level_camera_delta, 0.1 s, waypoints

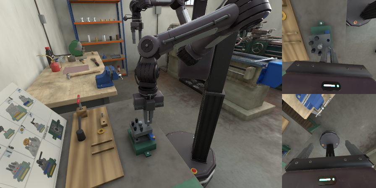R -30 123 1052, 0 100 0, 34 0 94, 110. L 17 360 445, 0 100 0, 98 0 18, 9. Base. Camera 481, -2 47 88, 100 3 0

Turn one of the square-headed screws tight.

R499500500500500500500 L500500499500514500510 B500500500
